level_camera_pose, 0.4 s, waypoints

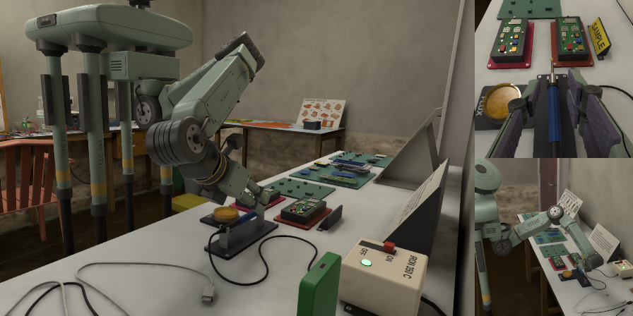R 37 217 608, 50 58 63, 78 0 -62, 33. Base. Camera 289, 1 21 98, 100 -3 0
R509554402550558563578500438033 B500500500

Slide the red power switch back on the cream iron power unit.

R510550402551558563578500437000
